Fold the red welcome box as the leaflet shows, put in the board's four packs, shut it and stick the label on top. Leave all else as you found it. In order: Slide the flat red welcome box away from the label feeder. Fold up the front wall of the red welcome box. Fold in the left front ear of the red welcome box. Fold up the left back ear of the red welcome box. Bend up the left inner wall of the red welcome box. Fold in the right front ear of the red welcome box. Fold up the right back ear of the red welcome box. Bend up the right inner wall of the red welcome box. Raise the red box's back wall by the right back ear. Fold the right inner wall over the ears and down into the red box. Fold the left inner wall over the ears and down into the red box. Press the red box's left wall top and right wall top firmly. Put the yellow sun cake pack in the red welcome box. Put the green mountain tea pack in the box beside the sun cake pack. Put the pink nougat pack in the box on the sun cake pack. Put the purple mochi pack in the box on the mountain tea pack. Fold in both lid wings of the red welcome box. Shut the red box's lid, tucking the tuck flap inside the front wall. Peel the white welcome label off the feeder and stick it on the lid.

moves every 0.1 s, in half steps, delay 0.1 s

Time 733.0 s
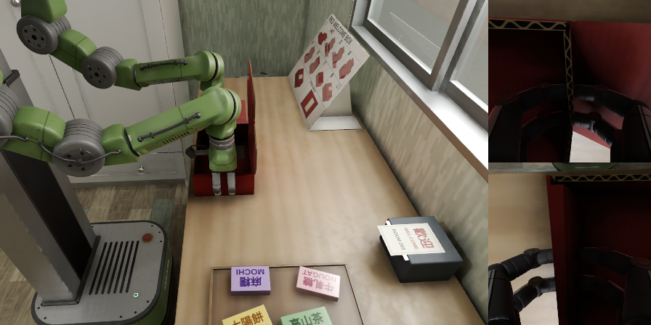C540 R485651410501600500495500600012t518485628i518512626m482512627r482484625e412601390 L484653470518598501495500600000t518509630i518495630m482493631r482508630e397596479

Ri500489494m500489495
hold
Rt500510496m500491498r500506499
hold
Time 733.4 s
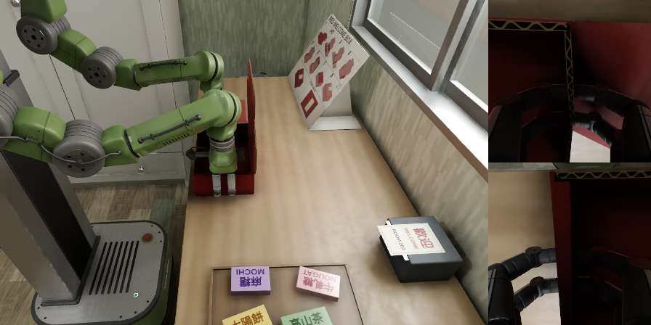C540 R485652410501600500495500600006t519487627i518509624m482508625r482486624e412601390 L484653470518598501495500600000t518509630i518495630m482493631r482507630e397596479

Rt499510495i500489495m500490496r500507497
R498512500
Lt500496498i500507496m500508495r500491495
Lt500499499i500501499m500502499r500498499
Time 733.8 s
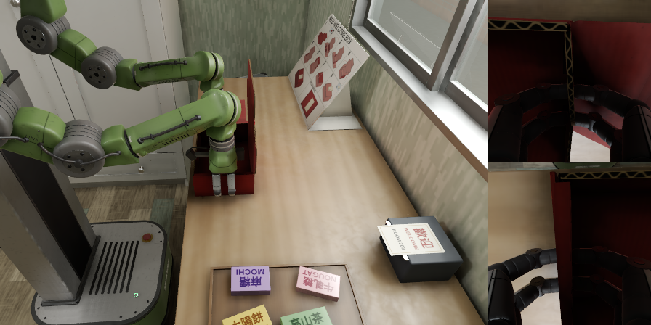C540 R485652410501600500495500600006t518487628i518509624m482508626r482486624e412601390 L484653470518598501495500600000t518509630i518495630m482493631r482507630e397596479

R498512499500500502500 Lt500501500i500499500m500499500r500501500
Lt500502500i500499500m500499500r500502500
Rt501511494r500508497 Lt500503500i500498500m500498500r500503500
Lt500503500i500498500m500497500r500503500
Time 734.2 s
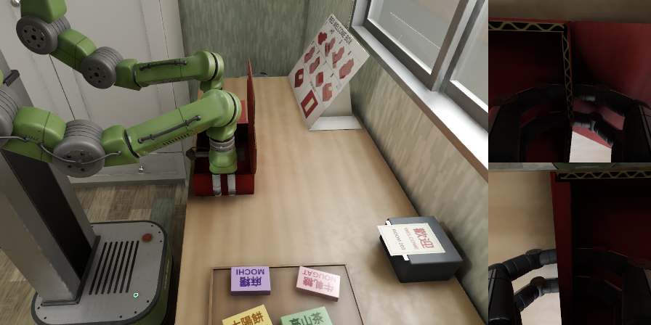C540 R485652410500600500495500600006t518487628i518509624m482508626r482486624e412601390 L484653470518598501495500600001t518510630i518493630m482491631r482509631e397596479

R498512500 Lt500507500i500491500m500492500r500507500
Lt500508501i500491500
Lt500508501i500493500m500495500
hold
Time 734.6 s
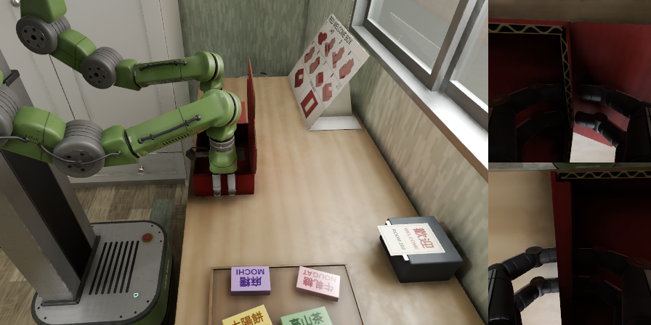C540 R485652410501600500495500600006t519487628i518509624m482508626r482486624e412601390 L484653470518598501495500600016t518517630i518485630m482485631r482515631e397596479

L500492500499500504500t500503501
Ri500490496m500490497r500508496 L498472499498500519500t500501501
L496448499500502525500t500498500
L497430505499502523500t500495500
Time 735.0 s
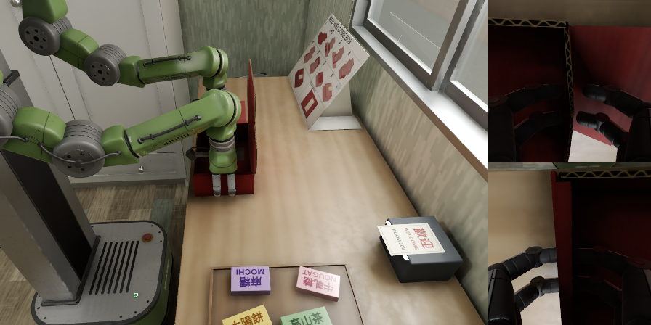C540 R486652410501600500495500600006t519487628i518509625m482508626r482486624e412601390 L483649470509600500495500600021t518521631i518484630m482484631r482516631e400594479

L497422521496500517500
L498424546490500511500t500497500
L496434571483500506500
L496448589477500505500
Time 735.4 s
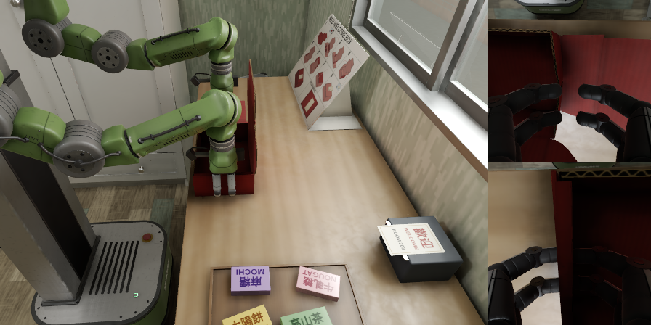C540 R486652410501600500495500600006t519487628i518509625m482508627r482486624e412601390 L482633477499600495495505600016t518516631i518484630m482484631r482516631e407584480

L497464599472500504500
L497482603472500504500
L495502602476500504500
Rt499511493r500509495 L496522596484498500500
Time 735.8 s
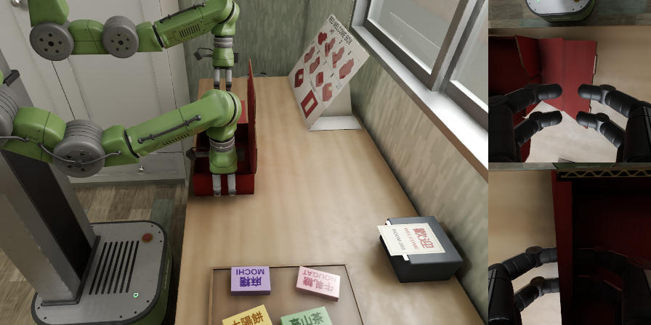C540 R486652410501600500495500600006t519487628i518509625m482508627r482486624e412601390 L481626498496597474495525597016t518516631i518484630m482484631r482516631e411577490

L496542579487498499500
L497560556492500500500
L498574535
L500584516
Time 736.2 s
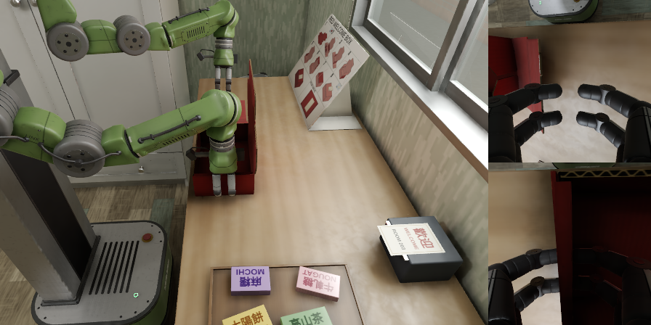C540 R485652410500600500495500600006t518487628i518509625m482508627r482486624e412601390 L480637514496594465495535594016t518516631i518484630m482484631r482516631e415580499

L499574504
L500540500
hold
Ri500491497
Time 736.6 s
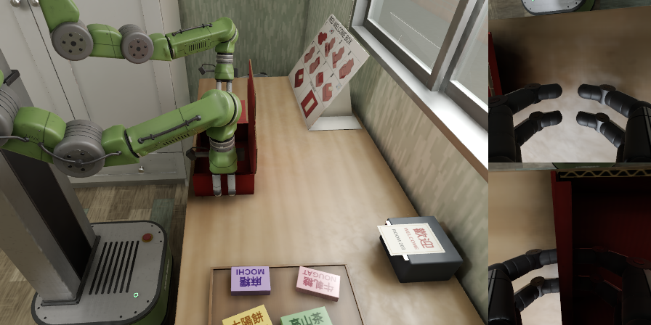C540 R485652410500600500495500600006t518487628i518509625m482508627r482486624e412601390 L480649516496594465495534594016t518516631i518484630m482484631r482516631e415586501

hold
L500500498
L500500498t500502500i500498501m500498500r500502500
L501492479492498500500t500507500i500493501m500493500r500507500
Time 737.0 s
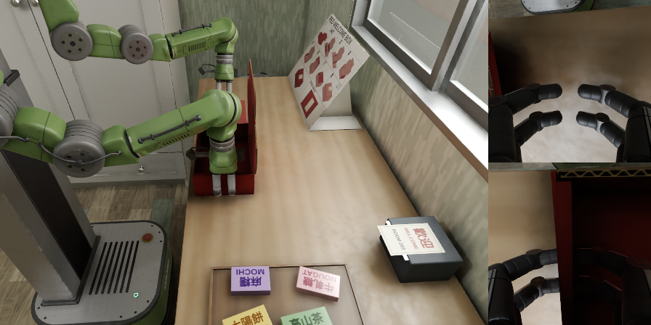C540 R485652410500600500495500600006t518487628i518509625m482508627r482486624e412601390 L480649515496594466495534594016t518516631i518484630m482484631r482516631e415587500

L502480456481498498500t500510500i500490500m500490500r500510500
L501476444481498498500i500492500r500508500
L502480440485500499500
L502482438488500501500i500498500e494500483
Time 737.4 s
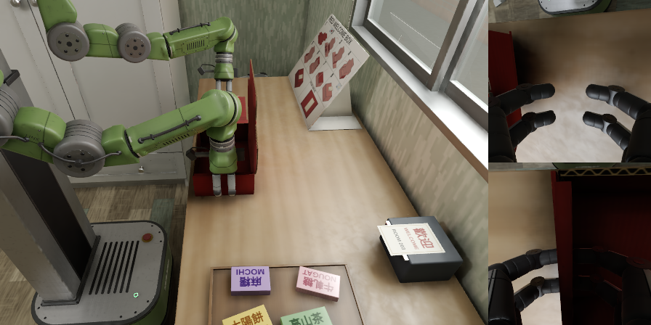C540 R485652410500600500495500600006t518487628i518509625m482508627r482486624e412601390 L481645506498590456494544590034t518526631i518475631m482475631r482525631e414585499

L502482438492500500500e492502481
L502480438494500499500e489500480
L504478439
L502478440496500501500
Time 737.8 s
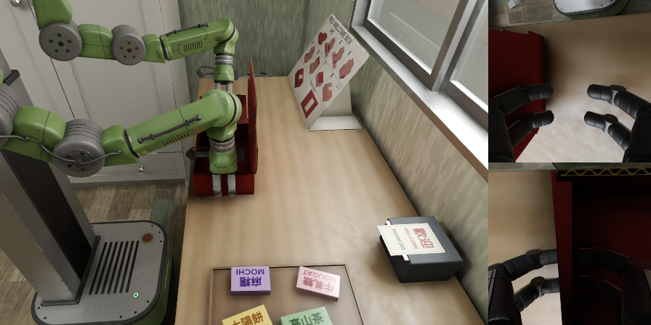C540 R485652410500600500495500600006t518487628i518509625m482508627r482486624e412601390 L481641492498587451494549587036t518526631i518474631m482474631r482526631e412585494

L502478440
L501482444
L503486450
L502490456
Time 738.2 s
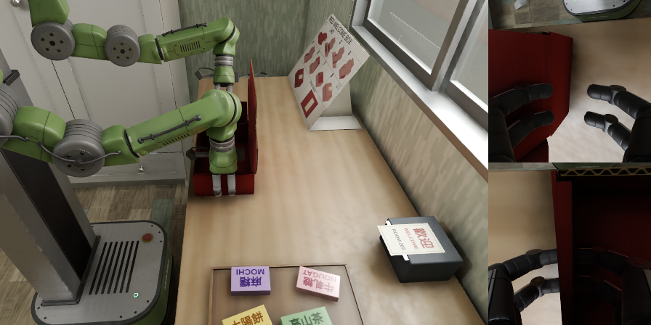C540 R485652410500600500495500600006t518487628i518509625m482508627r482486624e412601390 L482636479498587450494550586036t518526631i518474631m482474631r482526631e410584490

L502496456
L502502456
L501506459m500499500
L500508473
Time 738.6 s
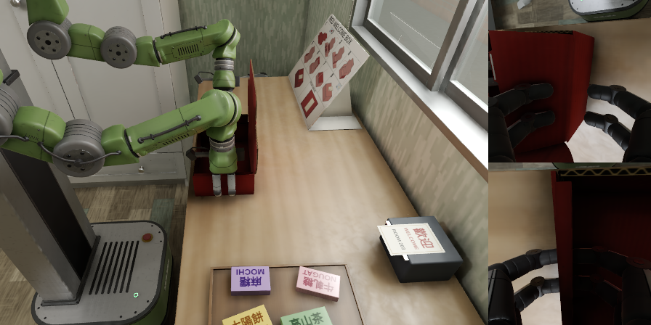C540 R486652410500600500495500600006t518487628i518509625m482508627r482486624e412601390 L483636470498586450494550586036t518526631i518474631m482476630r482526631e409584487

Ri500491497r500509494
Lm500496502
L500502498m500495502
hold
L500512492504500499500i500499501m500494503
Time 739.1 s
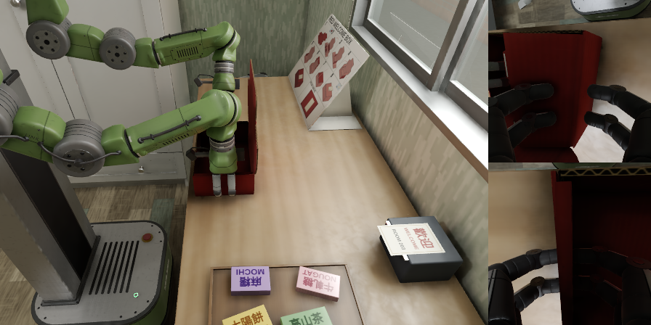C540 R485652410500600500495500600006t518487628i518509625m482508627r482486624e412601390 L483636468498586449494550586036t518526631i518475630m482476629r482526631e408585486

L501524485508500500500
L501528485516500500500
L500524492527502500500m500494504
L499524496533502499500
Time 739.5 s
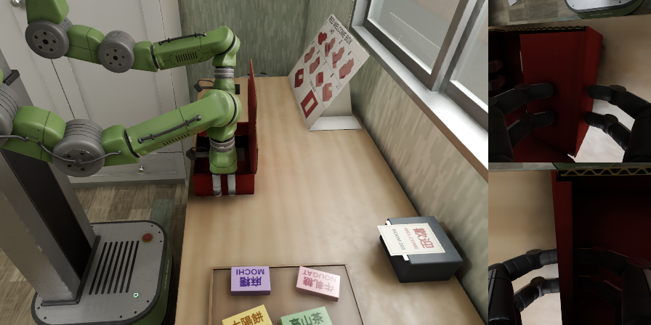C540 R485652410500600500495500600006t518487628i518509625m482508627r482486624e412601390 L483640466498590457494543590037t518526631i518474631m482473630r482526631e408586484

L499526496533502499500
L499528496533502499500m500499501
L500528498534500498500m500503499
L500532500534500498500i500501500m500504498
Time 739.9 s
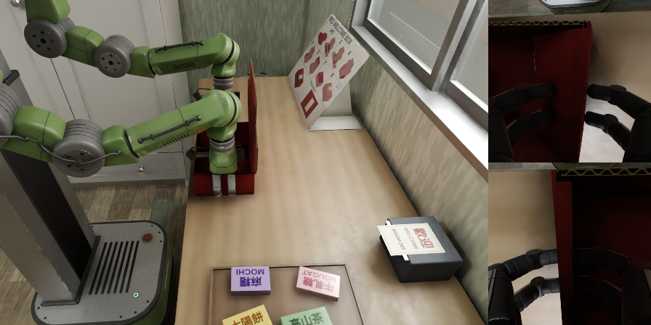C540 R485652410500600500495500600006t518487628i518509625m482508627r482486624e412601390 L483646465499598480496519598037t518526631i518473630m482470633r482526631e407588481

L500532502533500499500
L500520502522500499500
Lm500502499
L499502502
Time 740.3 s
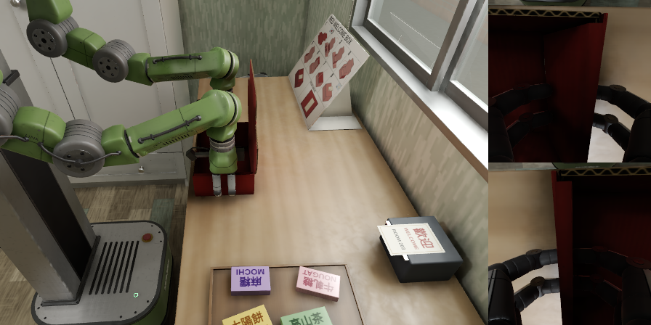C540 R486652410500600500495500600006t518487628i518509625m482508627r482486623e412601390 L483651466500600500495500600037t518526631i518473630m482473631r482526631e407590477

hold
Li500502501m500502500
Li500501501r500499500
Lt500495500i500500501m500501500r500495500
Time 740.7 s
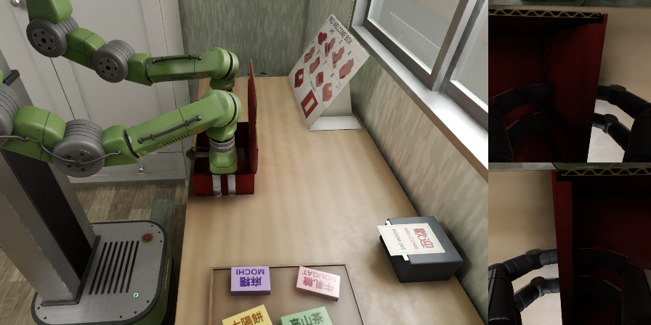C540 R486652410500600500495500600006t518487628i518509625m482508627r482486623e412601390 L483651466500600500495500600037t518526631i518473631m482473631r482526631e407590477

L499500504i500499500m500500499
Lr500495500
L499502504t500497500r500495500
L499502506t500502499i500502499r500499499
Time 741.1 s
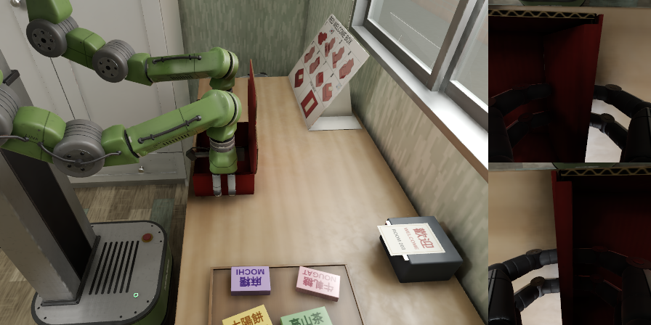C540 R486652410500600500495500600006t518487628i518509625m482508627r482486623e412601390 L483651467500600500495500600034t518522631i518472631m482472631r482522631e407590477

L499500506t500496497i500513495m500512496r500490495
Rt501512492i500491498m500491497 Lt500490493i500523489m500522490r500482489
L499498506t500490495i500520491m500519492r500484492
Lt500492496i500515493m500515493r500484492
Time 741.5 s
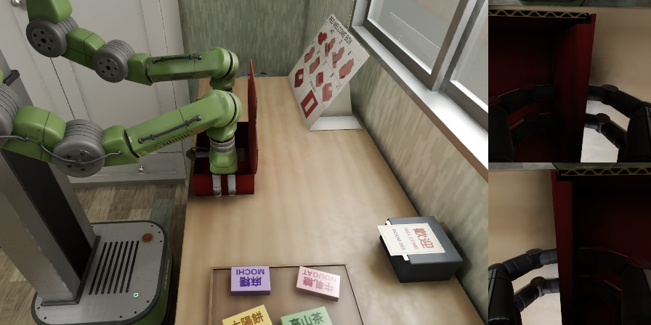C540 R486652410500600500495500600006t518487627i518509626m482508627r482486623e412601390 L483651468500600500495500600023t518518628i518480628m482479628r482516628e407590477

Rt500510494i500490495m500489495 L499496504t500492497r500483491
R496508499 L499494504i500514494m500514494r500482490
Rt499510494i500489494m500489494 L499494504t500492496i500515494m500515494
L499496504i500514493r500483489
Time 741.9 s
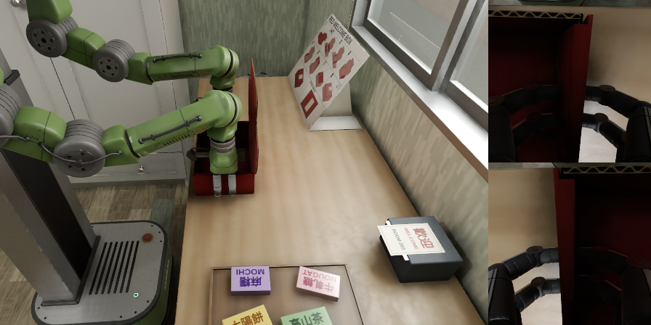C540 R486652410500600500495500600006t519488627i518510627m482509628r482487623e412601390 L483650469500600499495500600015t518514628i518484627m482483627r482514628e407590478

Lt500494496i500513494m500513494r500483489
Lt500494496r500484489
Lt500496498m500508496r500485490
L500502498i500509496m500509496r500484490
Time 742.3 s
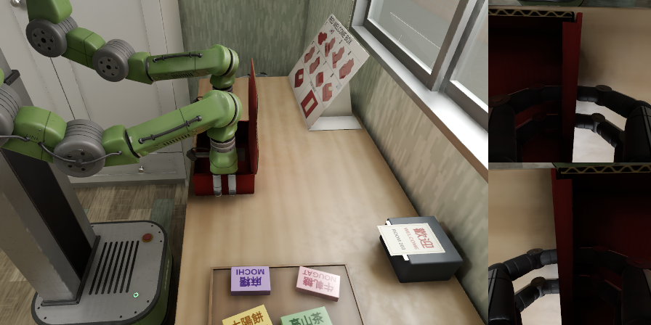C540 R486652410500600500495500600006t518488627i518509627m482509628r482487623e412601390 L483650469500600500495500600006t519511626i518489625m482489625r482511627e407590478

L500510498t500496497m500509495
Ri500488493r500508496 L500514498i500510495r500484489
L499514496
L497514497i500509495
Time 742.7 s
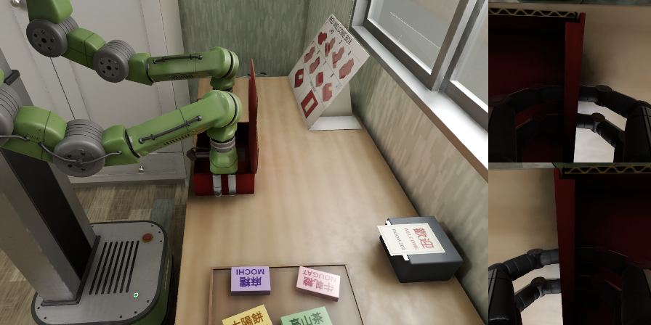C540 R486652410500600500495500600006t518488627i518510627m482509628r482487622e412601390 L483652470500600500495500600006t519511626i518489625m482489625r482511627e407590478

hold
Li500509496
Lt500496498
hold
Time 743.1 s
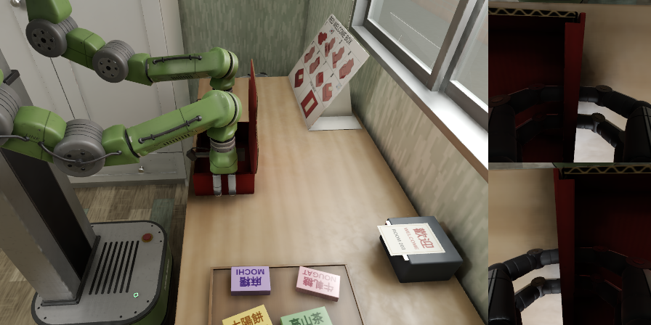C540 R486652410500600500495500600006t518488627i518510627m482509628r482487622e412601390 L483652470500600500495500600006t519511625i518489625m482489625r482511626e407591478

Rt500507496i500491494m500491495r500505498 Lt500497499i500507497m500507497r500488493
R495504497t500502499i500497499m500497499r500502500 L497508497t500499499i500502499m500502499r500496498
R495500495t500499500i500501500m500501500r500499500 L498504499t500501500i500499500m500499500r500500501
R497496495t500498500 L498500499t500502500r500501500
R497494495t500497500i500502500m500502500r500498500 L498496499t500502500i500498500m500498500r500502500
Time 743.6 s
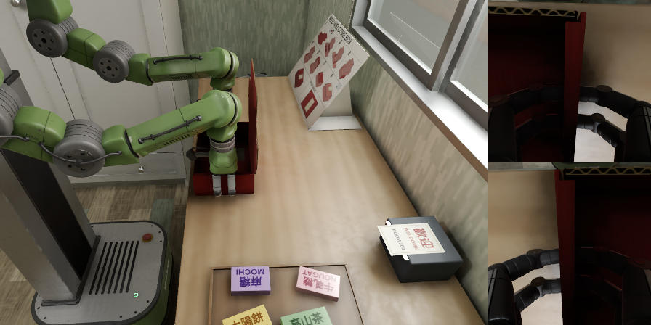C540 R485652410500600500495500600007t518488627i518510627m482510628r482487623e412601390 L483652469500600500495500600007t519512625i518488625m482488625r482511626e407591478

R497494495t500497500i500502500m500502500r500497500 Lt500503500i500498500m500498500r500503500
Rt500494501i500508501m500509501r500493503 Lt500506501i500494501m500494501r500507501
Rt500494502i500510502m500512501r500492505 L496498501t500507504i500491504m500491504r500508503
Rt500495503i500510502r500494506 Lt500506504i500491504m500491504r500507503
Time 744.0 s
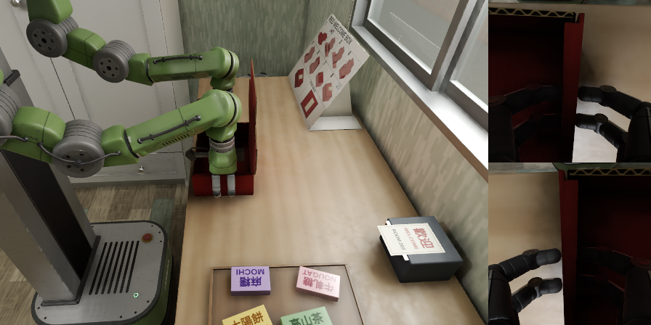C540 R485651409500600500495500600017t518483627i518515628m482515629r482482624e411601389 L483652469500600500495500600016t519516626i518484626m482484626r482515627e406590478

Rt500497502i500505502m500505501r500497505 Lt500504504i500496504m500496504r500505503
Rr500500503 Li500499502
Li500500501
R498500499
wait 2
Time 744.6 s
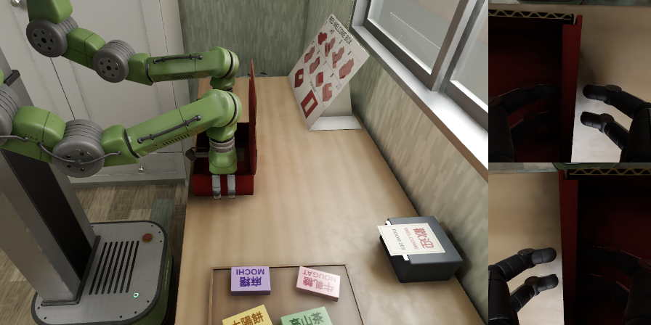C540 R485652409500600500495500600028t518478630i518522630m482522630r482478630e411601389 L483652469500600500495500600027t519522630i518478630m482478631r482521630e406590478

R498494500e504508501 L498494500e502510500
R498464500e504510501 L500466500e504496499
R498434500 L500436500
R500426500 L500426498
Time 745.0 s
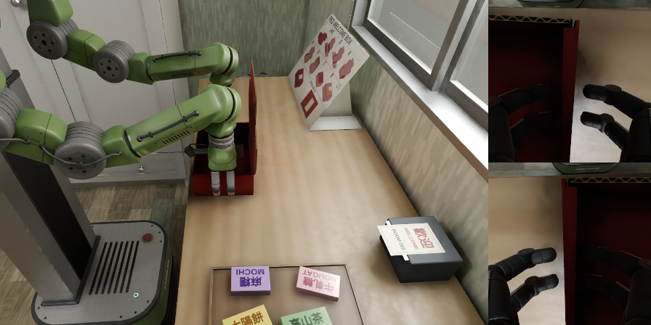C540 R485646409500600500495500600028t518478630i518522630m482522630r482478630e412602389 L483647469500600500495500600027t519522630i518478630m482478631r482521630e406591478

R499438502 L497438495
R498462517 L498460484
R499484529 L500482473
R499500531 L501500469r500501500
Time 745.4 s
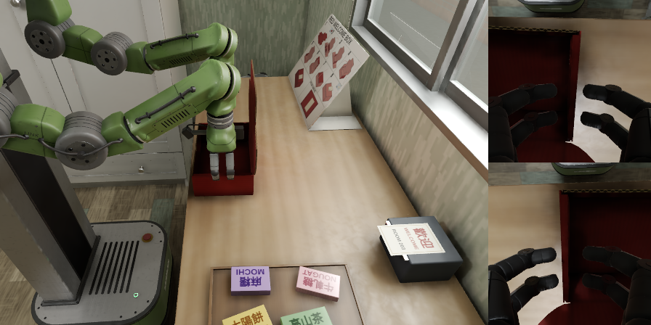C540 R485635411500600500495500600028t518478630i518522630m482522630r482478630e414596390 L483635467500600500495500600027t519522630i518478630m482478631r482521630e407585477

R498510525 L502510473
R495518515 L498520484
R497522505 L497524495
R498524500 L498522499
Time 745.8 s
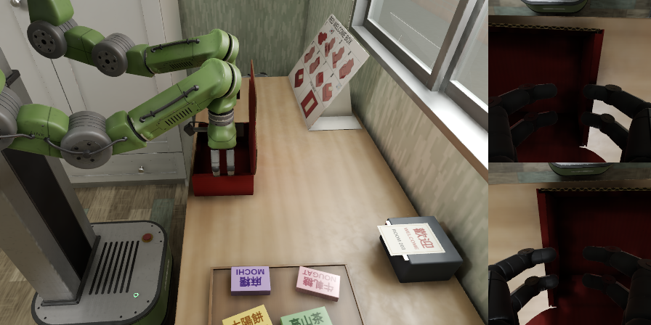C540 R485638416500600500495500600028t518478630i518522630m482522630r482478630e415597392 L483638462500600500495500600027t519521630i518478630m482478631r482522630e408585476

R498524499t500499501r500499501 L498526500t500501501
R498530499 L498534500r500501502
R498534499t500498504 L498538499t500502503r500502503
R498534500t500497505r500497504 Lt500503505r500503505
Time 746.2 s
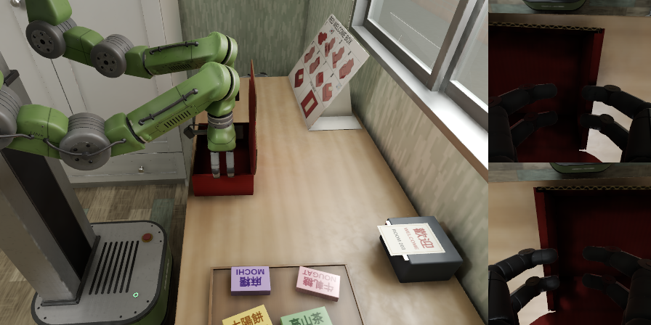C540 R485640416501600499495501600026t518480627i518522630m482522630r482480628e415599393 L483639463501600501495499600025t519520627i518478630m482478631r482520627e408586476

R498530500r500497504 Lr500503506
R498514499t500499503i500497499m500497499r500500502 L498518499t500503505i500501500m500501500r500503504
R498494499t500501502i500493497m500494498r500503500 L498496499t500500503i500504498m500504498r500499502
R498464499t500502501i500492497m500493497r500505499 L498468499t500498501i500507497m500507497r500496500
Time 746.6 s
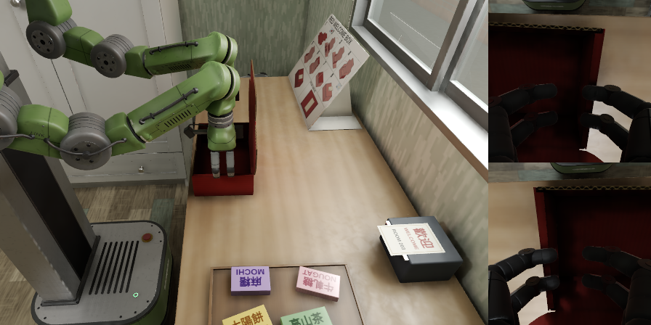C540 R485639416500600499495501600026t518480628i518521630m482521630r482480629e415599393 L483639462500600501495499600026t519521629i518479630m482479630r482521629e409586475

R498438499i500496499m500496499r500504500 L498444499i500505498m500505498r500496499
R494452499t500498501i500505502m500504502r500496502 L496452501t500502501i500497502m500497502r500502502
R494482499t500497502 L494480501r500504502
Lm500495502
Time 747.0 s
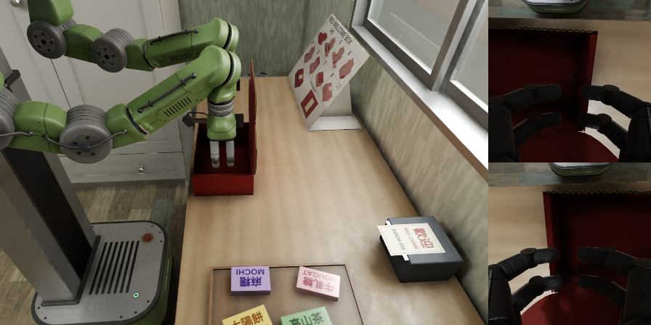C540 R485631416500600500495500600022t518480629i518518629m482518629r482482629e416594393 L483631462500600500495500600022t519520630i518482629m482482629r482519630e409582476

L500500500
R500500500
Li500499500
Rt500498502i500502503m500503503r500498503
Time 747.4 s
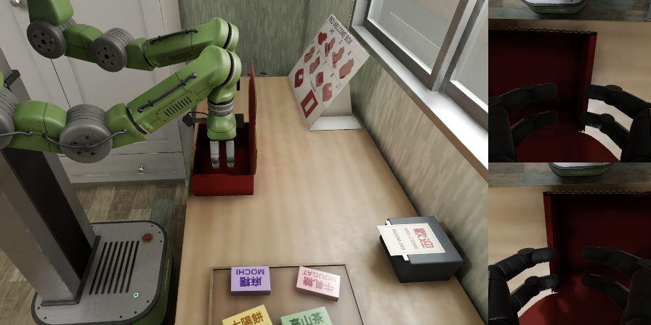C540 R485631416500600500495500600028t518478631i518522630m482521630r482478630e416593393 L484631462500600500495500600028t519522631i518479631m482478631r482522631e409581476

Rt500488510i500513511m500513511r500487511
Rt500472516i500532517m500532517r500468517
Rt500460514i500540514m500540514r500460514
Rt500461506i500536506m500536506r500464506
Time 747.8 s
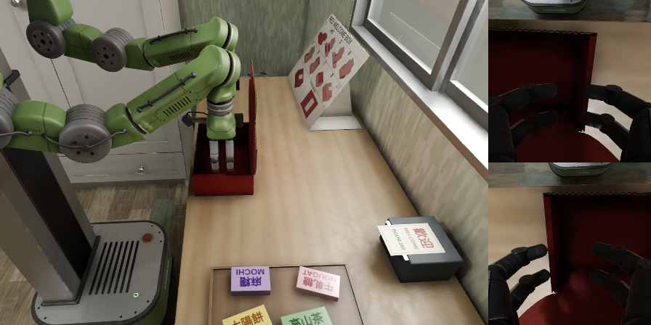C540 R485631416500600500495500600066t518460644i518541645m482541645r482459645e416593393 L483631462500600500495500600028t519522631i518478631m482478631r482522631e409581476

Ri500523500m500523500r500477500
Rt500487498i500513498m500513498r500487498
Rm500507499
hold
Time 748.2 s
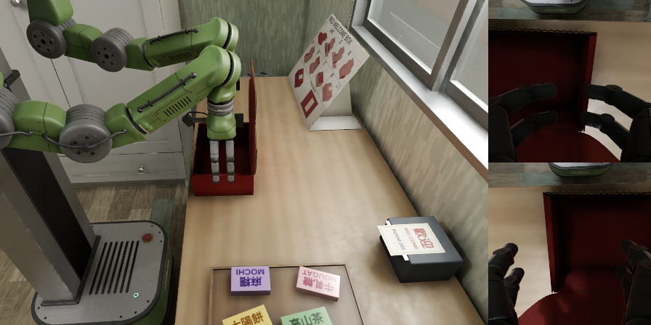C540 R485631416500600500495500600126t518427647i518572647m482572647r482428647e416593393 L483631462500600500495500600028t519522631i518478631m482478631r482522631e409581476

hold
Ri500501500 Lt500504505i500495505m500495505r500505505
Lt500517513i500480514m500480514r500520514
Lt500536517i500461517m500461517r500539517
